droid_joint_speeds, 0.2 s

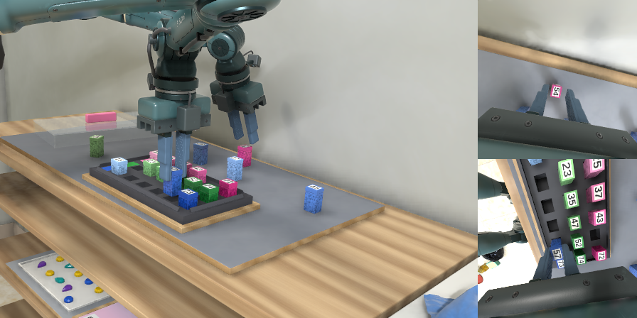R joints 100 18 -110 103 -84 72 -23, 407 -27 82, 0 0 -100, 97 25 0, 20. L joints 92 20 -108 64 81 -66 -116, 645 152 79, 33 9 -94, 27 -96 0, 34. Torso joints 363. Base. Camera 83 -792 358, 48 83 -29, 87 -49 6

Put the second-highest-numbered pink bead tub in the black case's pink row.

[-0.05, 0.01, -0.04, 0.00, -0.05, -0.04, 0.00, 0.91, -0.04, 0.00, -0.01, 0.00, -0.03, 0.03, 0.02, 0.70, 0.000, 0.000, 0.000, 0.00]
